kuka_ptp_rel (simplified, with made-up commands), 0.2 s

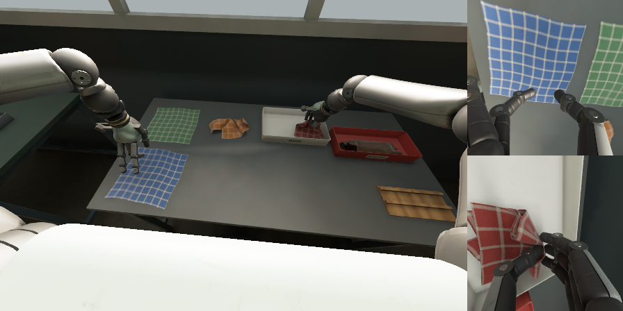R joints 95 39 -120 70 -42 -5 125, 759 -340 881, 50 -1 -87, 87 -1 50, 1, tips 0 -14 145, 23 1 145, 0 5 147, -23 -2 146. L joints 124 67 -128 115 -78 8 -45, 451 385 955, 1 0 -100, 100 0 1, 30, tips 0 24 145, 23 -102 129, 0 -23 146, -23 -102 129. Torso joints 729. Base. Head 5 56. Camera 126 6 1443, 55 5 -83, 9 -100 0

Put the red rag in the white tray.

R: PTP_REL {A1 -2.19, A2 -2.71, A3 0.23, A4 -5.39, A5 1.17, A6 1.82, A7 -1.23}
R: GRIP(0.0)
L: GRIP(30.0)
